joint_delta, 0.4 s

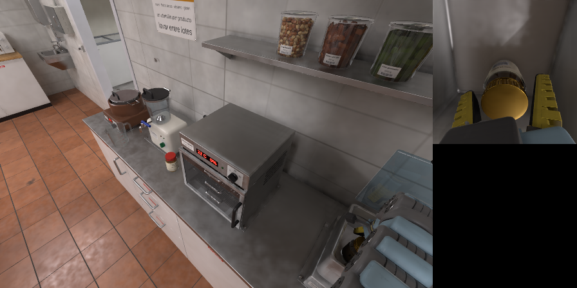R joints -4 30 -15 -1 0 -28 60, 738 315 183, 0 0 -100, -43 -90 0, 92. Torso joints 440. Base. Camera 225 84 898, 5 75 -66, 100 -6 0

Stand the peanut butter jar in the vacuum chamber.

R533514477498525491505501 B500500500
